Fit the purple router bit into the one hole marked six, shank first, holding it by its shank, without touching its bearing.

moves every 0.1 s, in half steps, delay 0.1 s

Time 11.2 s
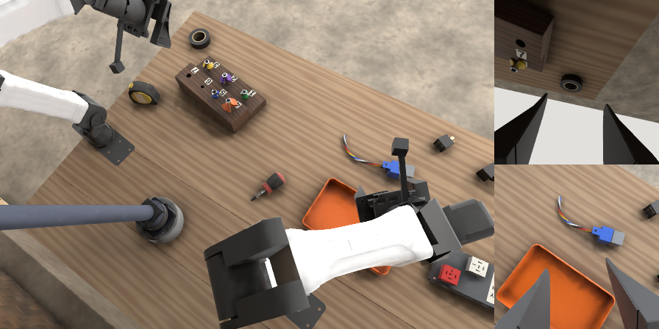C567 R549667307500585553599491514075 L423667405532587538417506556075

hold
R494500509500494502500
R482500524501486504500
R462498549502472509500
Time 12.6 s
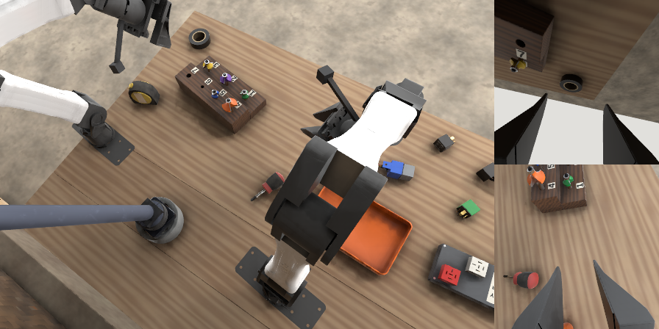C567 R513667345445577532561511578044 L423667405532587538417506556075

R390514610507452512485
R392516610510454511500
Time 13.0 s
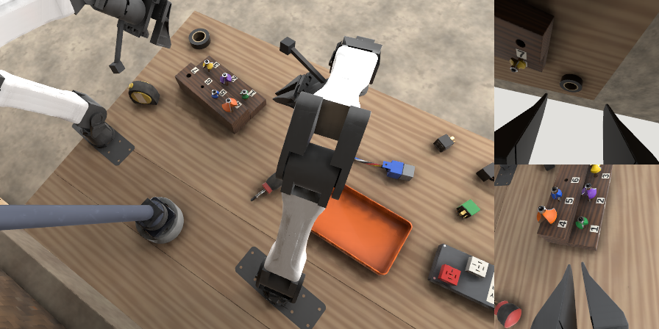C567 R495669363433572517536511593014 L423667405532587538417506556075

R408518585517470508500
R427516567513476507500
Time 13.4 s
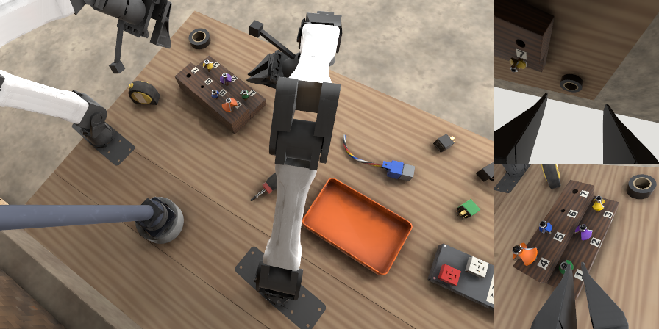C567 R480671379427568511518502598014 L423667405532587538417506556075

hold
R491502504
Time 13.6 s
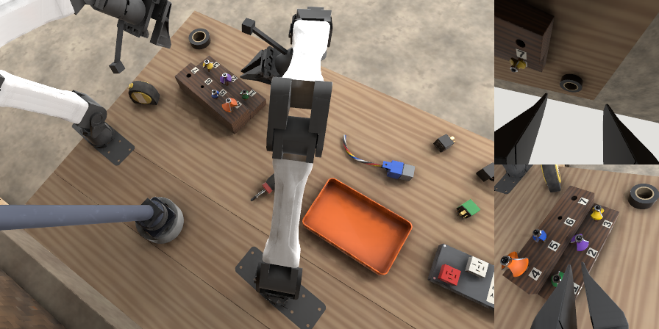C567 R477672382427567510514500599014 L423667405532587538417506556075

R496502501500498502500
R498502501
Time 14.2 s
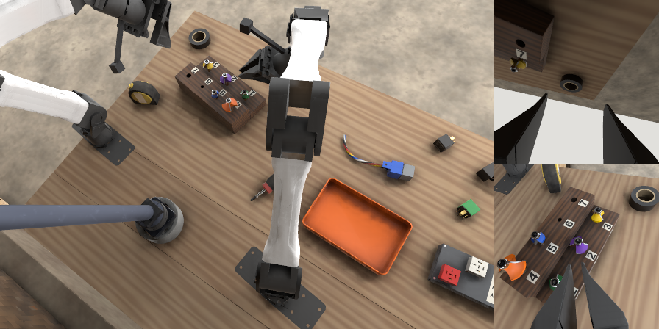C567 R476672382427567510513500599014 L423667405532587538417506556075

R486532507495496505500
R481544510492496506500
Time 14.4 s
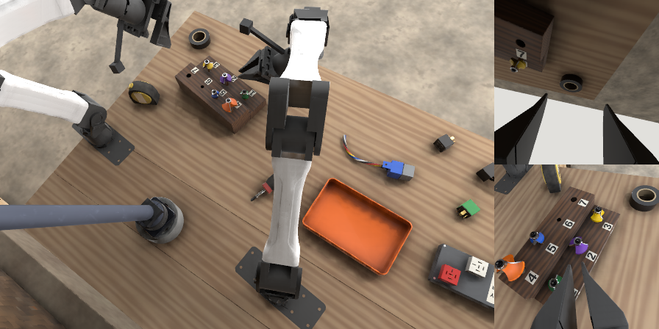C567 R475674382426567509512501599014 L423667405532587538417506556075

R477550511492496506500
R475552509492498506500
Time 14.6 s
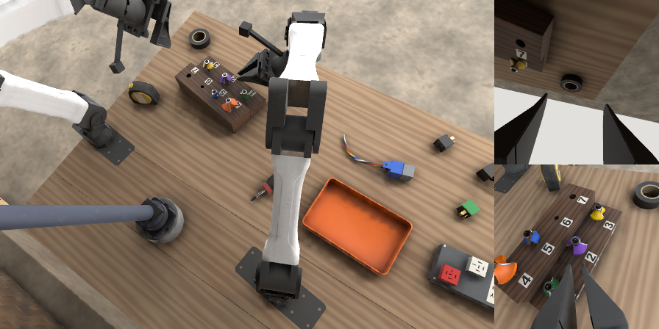C567 R474678383425566506511503599014 L423667405532587538417506556075

R478542505
R483524504
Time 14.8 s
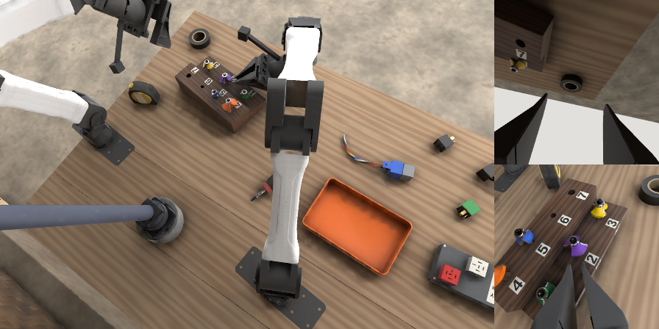C567 R472682384424565504510506599014 L423667405532587538417506556075

R489512504
hold
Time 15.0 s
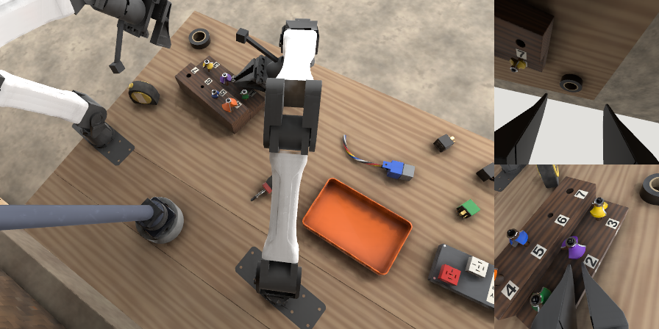C567 R471683384424565505510505599014 L423667405532587538417506556075

hold
hold
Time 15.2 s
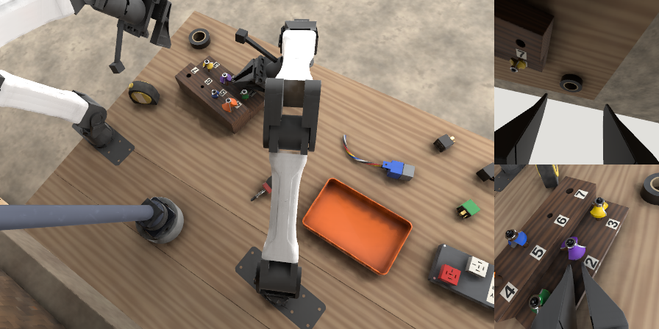C567 R471683384424565504510506599014 L423667405532587538417506556075

R490508500500498502500
R485510501
R482506500501500502500
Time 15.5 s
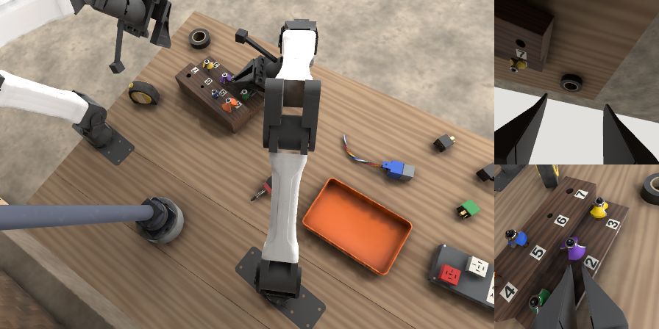C567 R470683384424565504510506599014 L423667405532587538417506556075

R479500501
R482498500502500500500
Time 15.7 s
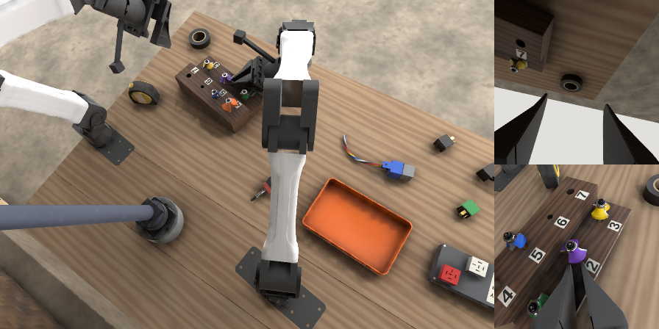C567 R469684384424564504510505599014 L423667405532587538417506556075

R484496500501498502500
R492492500502498511500
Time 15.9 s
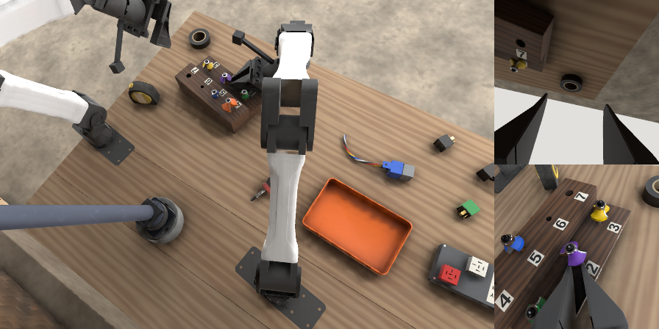C567 R468684385423564505511505599014 L423667405532587538417506556075

R500484502501500521500
R500476502501500531500
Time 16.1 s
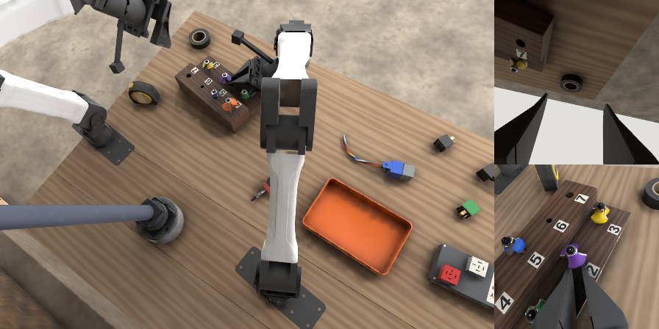C567 R468684385423563505510505599014 L423667405532587538417506556075

R493468503503500538500
R491470502503500531500
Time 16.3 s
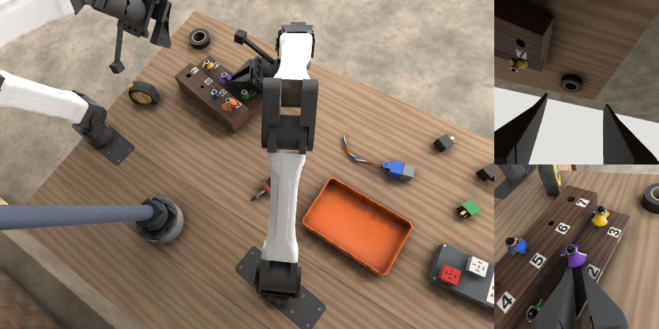C567 R468682385417556505510506599014 L423667405532587538417506556075

R487476501503500523500
R482484500502498511500
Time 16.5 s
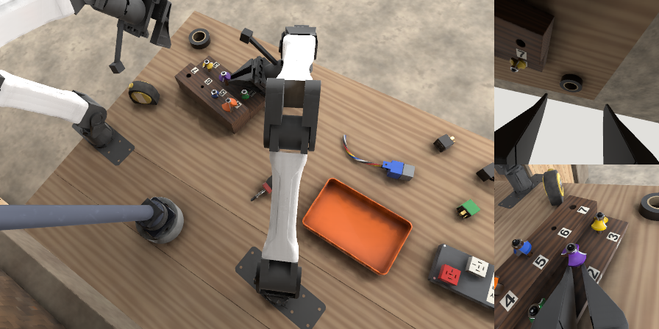C567 R468681385414551505510506599014 L423667405532587538417506556075

R473486500503498507500
R469492499500498498500
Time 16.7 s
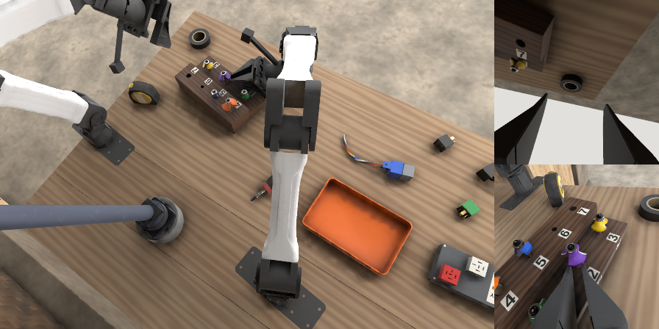C567 R468681385414551506510505599014 L423667405532587538417506556075

R467498498500498490500
R466504498500496482500
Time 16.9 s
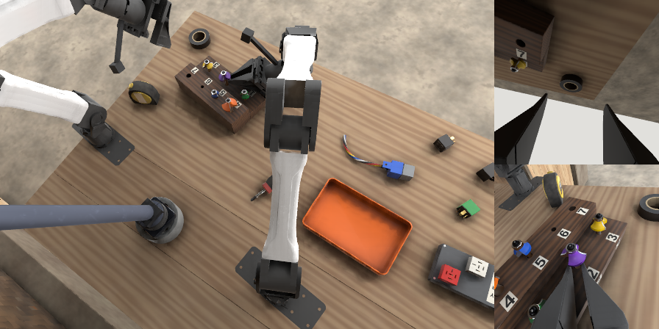C567 R468681385414551506510505599014 L423667405532587538417506556075

R468508497499496477500
R472510495499496479500
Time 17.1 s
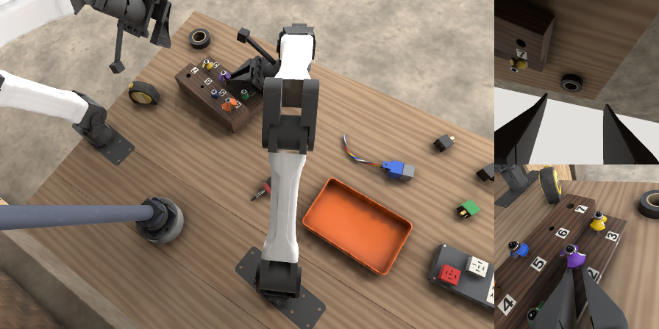C567 R467682385418556506511505599014 L423667405532587538417506556075

R480510497500496484500
hold
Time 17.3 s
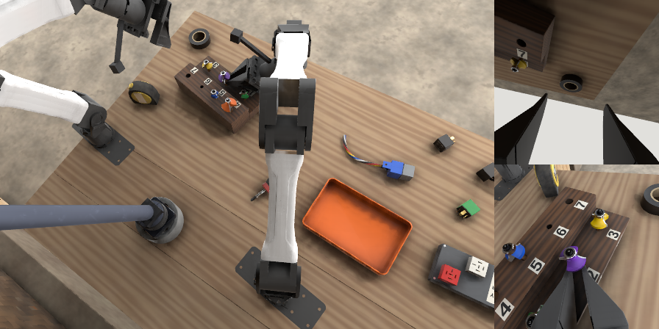C567 R466683385423564506511505599014 L423667405532587538417506556075

R484500496499498496500
hold
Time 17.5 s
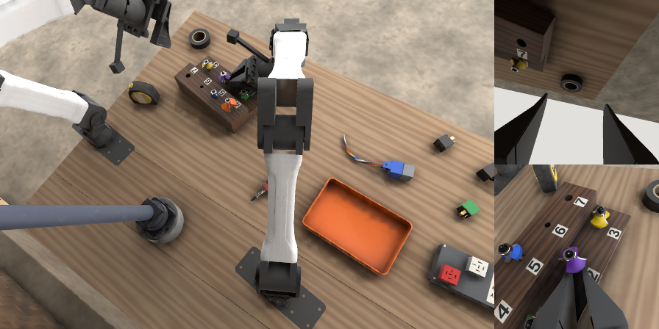C567 R466684385424565505511504599014 L423667405532587538417506556075

R484498496
hold
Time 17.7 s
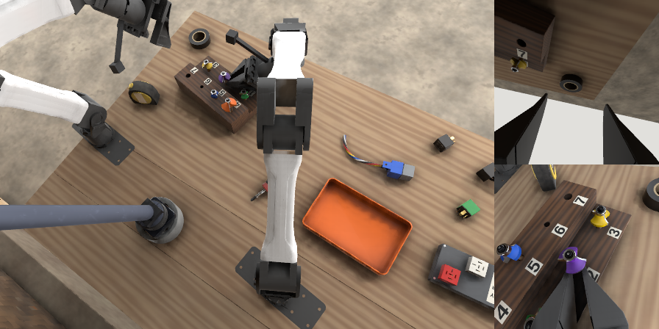C567 R466684385425566506511504599014 L423667405532587538417506556075

R486496497500498502486
R493498496500496502500
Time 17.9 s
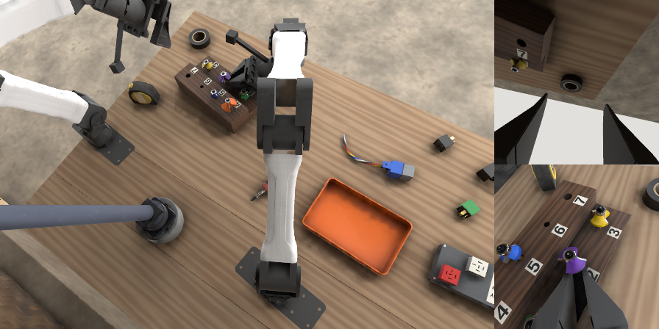C567 R466684385425566505511504599014 L423667405532587538417506556075

R500500498
R502500499
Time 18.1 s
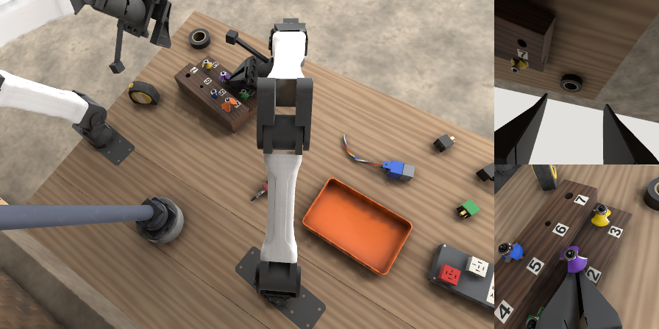C567 R466684385425566505511505599007 L423667405532587538417506556075

hold
hold
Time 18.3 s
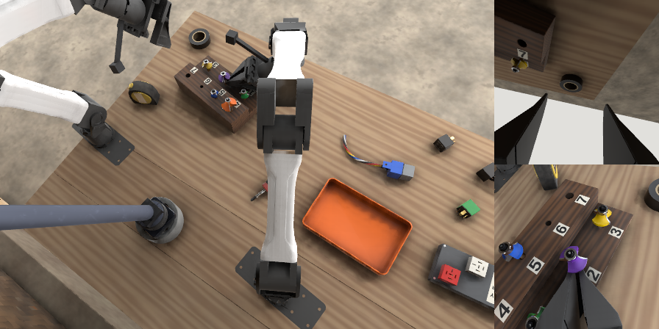C567 R466684385425566505510504599007 L423667405532587538417506556075

hold
R502494500499500506500
R505486503
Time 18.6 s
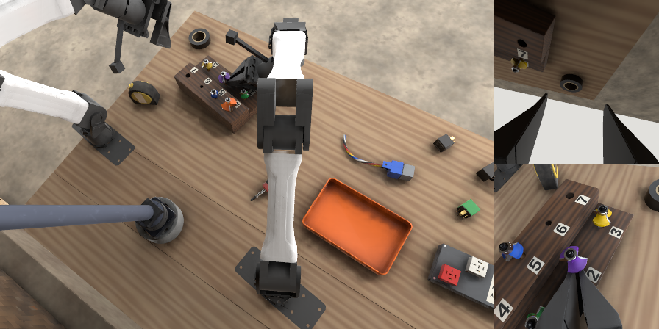C567 R466684385425566505510504599007 L423667405532587538417506556075

R503468503503500507500
R503450503505500505500
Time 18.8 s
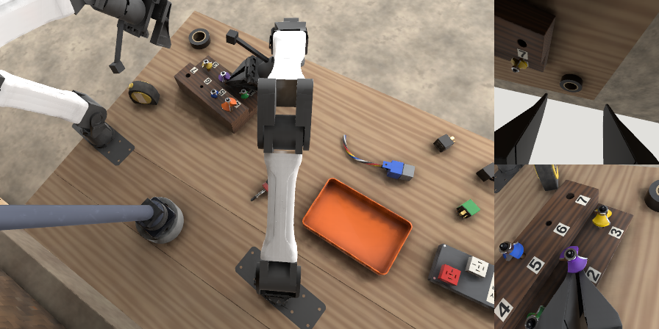C567 R467684385424565504510505599007 L423667405532587538417506556075

R503444503
R503444503
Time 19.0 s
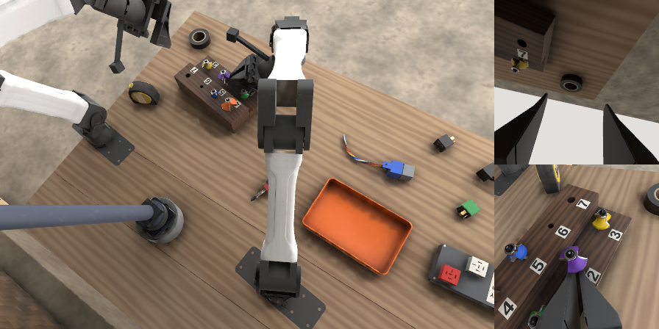C567 R467682385424565504509504599007 L423667405532587538417506556075

R501454502
hold
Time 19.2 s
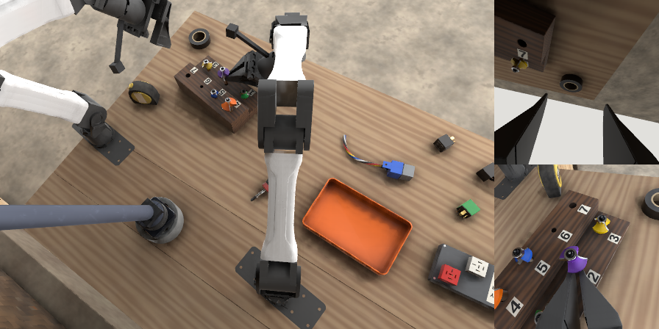C567 R467679385424565504509505599007 L423667405532587538417506556075

hold
hold
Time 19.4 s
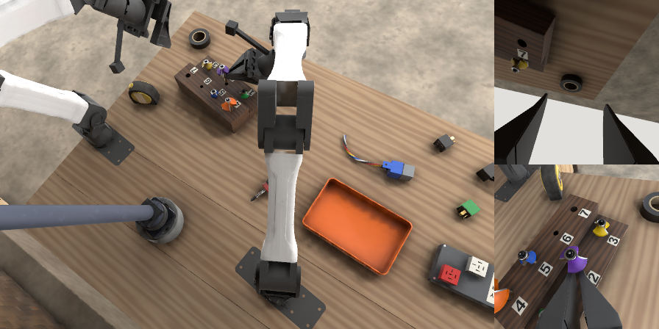C567 R467677385424565504509505599007 L423667405532587538417506556075

R501470502508500502500
R501458504510500500500
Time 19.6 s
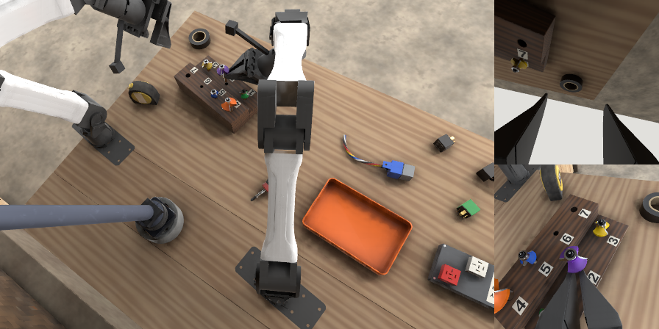C567 R467677385424565504509505599007 L423667405532587538417506556075

R497438503521496497500
R493426503533488491500
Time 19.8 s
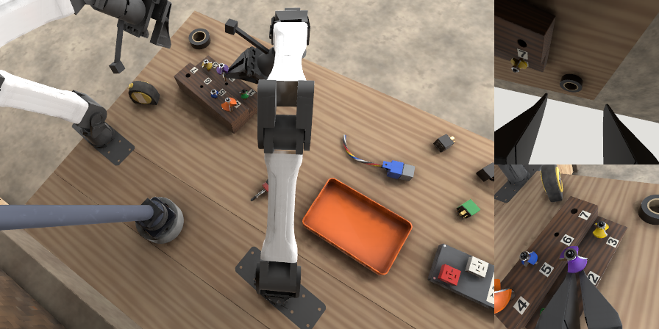C567 R466675385424565505509503600007 L423667405532587538417506556075

R492432498553472478500
R491448494568458465500
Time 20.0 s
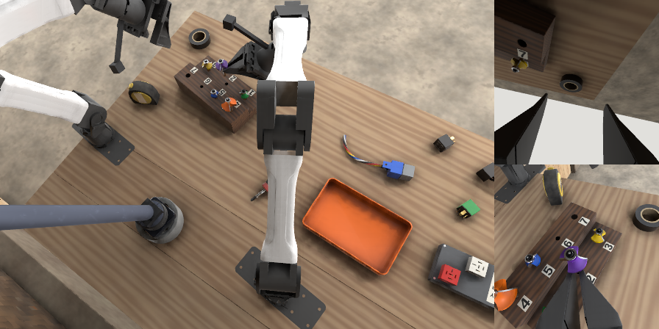C567 R466670385425566508507495600007 L423667405532587538417506556075

R492464492579444455500
R493470494582436449500
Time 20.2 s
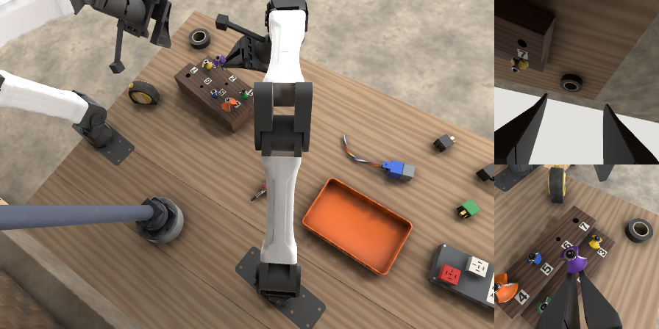C567 R466666385430571512495478597007 L423667405532587538417506556075

R495474497581432445500
R495476495575428442500
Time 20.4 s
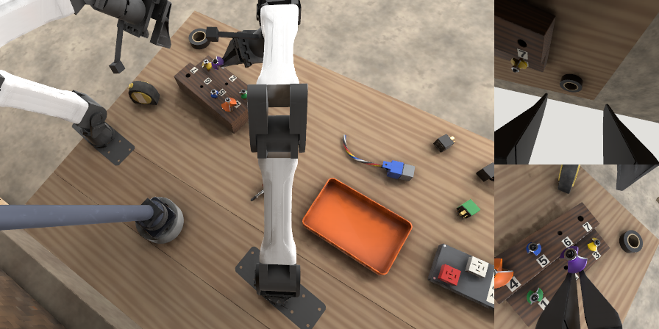C567 R465665384438577518473459587007 L423667405532587538417506556075

R496482493570426438500
R494486492564422437500
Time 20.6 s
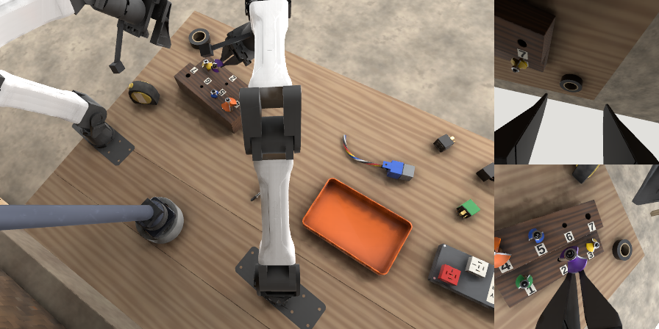C567 R465664384448582523449448569007 L423667405532587538417506556075

R492486492558420436500
R491484494554418435500
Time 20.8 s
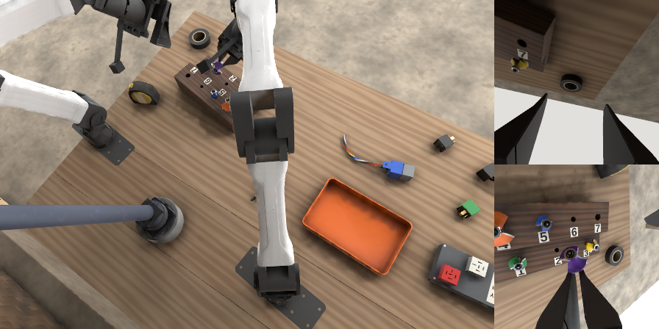C567 R465664383458586528426449545007 L423667405532587538417506556075

R491482496551416432500
R491482496545416431500
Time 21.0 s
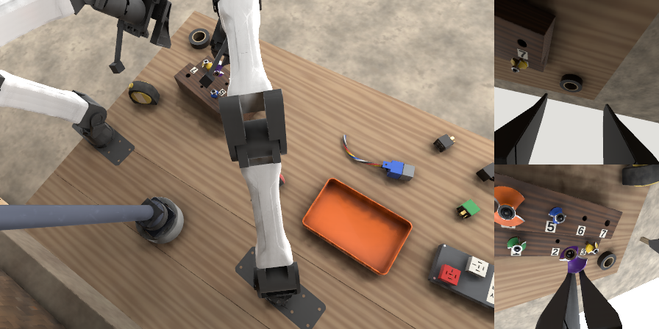C567 R464664382467589533410460518007 L423667405532587538417506556075

R489484495537416429500
R489486495532414425500
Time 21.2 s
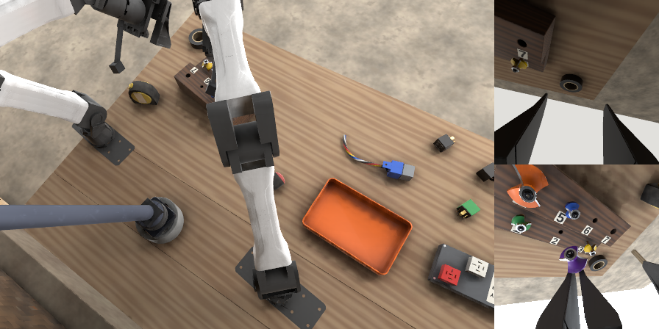C567 R463663382477589538403479490007 L423667405532587538417506556075

R486486497526414424500
R486486497523414421500
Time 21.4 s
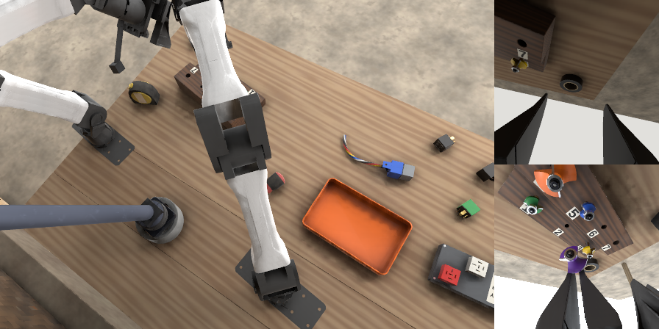C567 R462663381489590543409508459007 L423667405532587538417506556075

R484486498517416420500
R484486498511416418500
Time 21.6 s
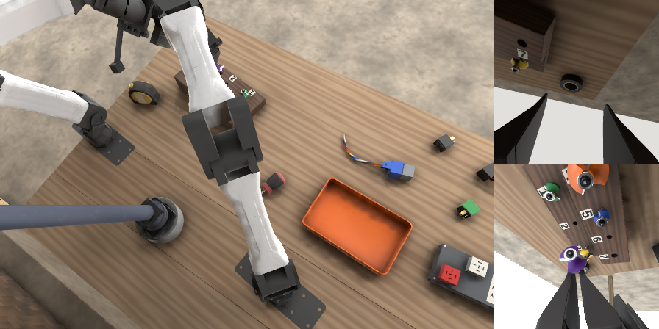C567 R461663381496589545422525443007 L423667405532587538417506556075

R484486498506418415500
R482486498502420412500
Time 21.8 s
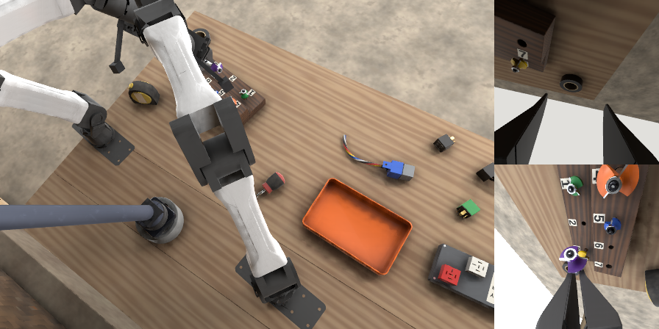C567 R460662381506587548446543428007 L423667405532587538417506556075

R482490498496422411500
R480494499493424410500
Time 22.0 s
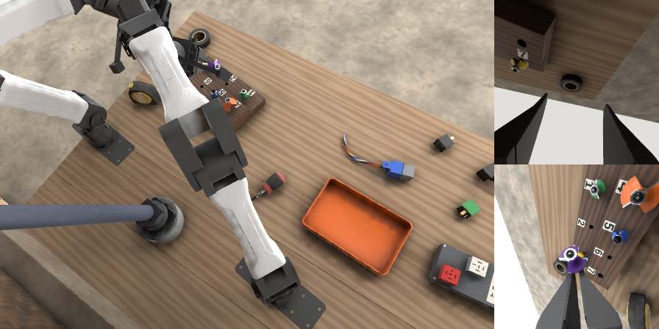C567 R458662380516585551477553419007 L423667405532587538417506556075

R478500499487426407500
R478508499483430406500
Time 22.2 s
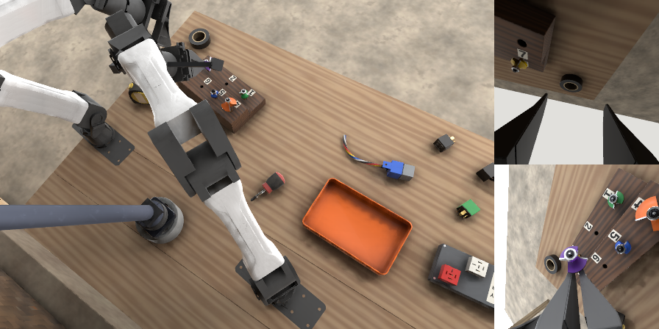C567 R457663380525580554511553416007 L423667405532587538417506556075

R476508498480438409500
R478510499481446415500
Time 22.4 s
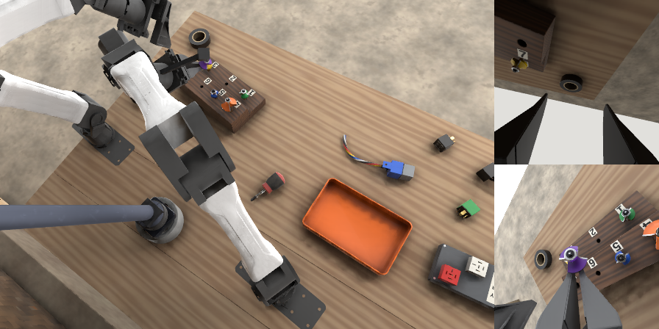C567 R455663380535575556542541419007 L423667405532587538417506556075

R482512498486462437500
R490512498491478461500
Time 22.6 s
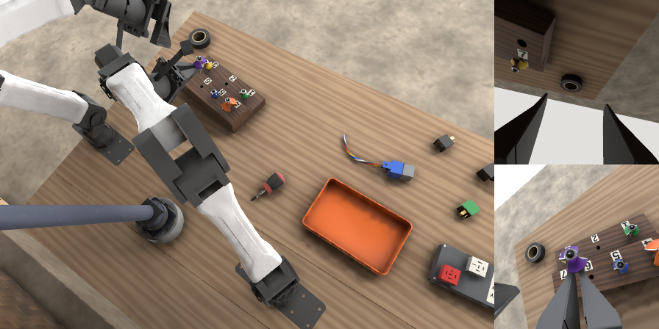C567 R453664380543568559563524426007 L423667405532587538417506556075

hold
R498502501
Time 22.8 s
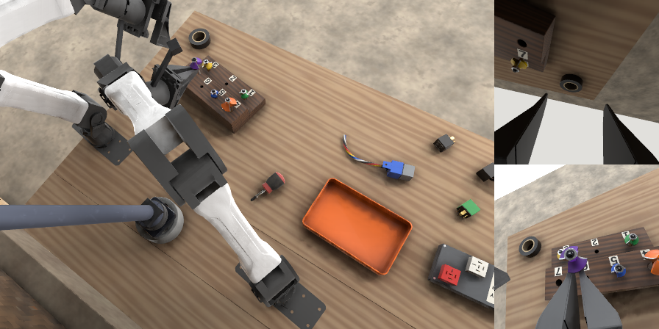C567 R452665380547564560572511431007 L423667405532587538417506556075

hold
hold
